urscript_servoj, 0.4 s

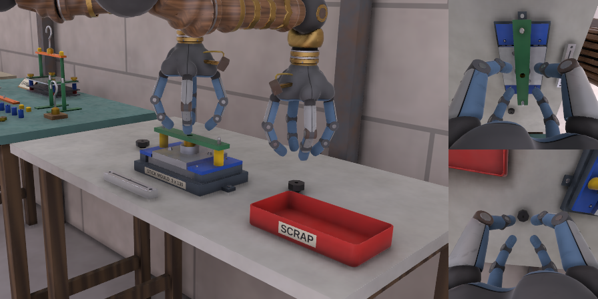R joints 23 23 -22 68 8 -89 -57, 693 -335 98, 0 0 -100, 59 81 0, 52, tips 0 -36 179, 35 0 179, 0 36 179, -36 0 179. L joints -13 22 -32 76 11 -95 89, 577 -106 131, 0 0 -100, -71 -71 0, 69, tips 0 45 179, 45 0 179, 0 -44 179, -45 0 179. Torso joints 645. Camera -178 -999 392, 67 69 -27, 72 -69 2
servoj([0.4003, 0.3985, -0.3804, 1.1917, 0.1437, -1.5611, -0.9862]) # right
rq_move(187) # right
set_thumb([0.000, -0.036, 0.179]) # right
set_index([0.035, 0.000, 0.179]) # right
set_middle([0.000, 0.036, 0.179]) # right
set_ring([-0.036, 0.000, 0.179]) # right
servoj([-0.2251, 0.3834, -0.5573, 1.3240, 0.1957, -1.6537, 1.5523]) # left
rq_move(164) # left
set_thumb([0.000, 0.045, 0.179]) # left
set_index([0.045, 0.000, 0.179]) # left
set_middle([0.000, -0.044, 0.179]) # left
set_ring([-0.045, 0.000, 0.179]) # left
set_torso([0.645])

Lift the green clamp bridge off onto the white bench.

set_ring([-0.036, 0.000, 0.178]) # right
servoj([-0.2211, 0.3818, -0.5555, 1.3237, 0.1967, -1.6501, 1.5478]) # left
set_middle([0.000, -0.045, 0.179]) # left
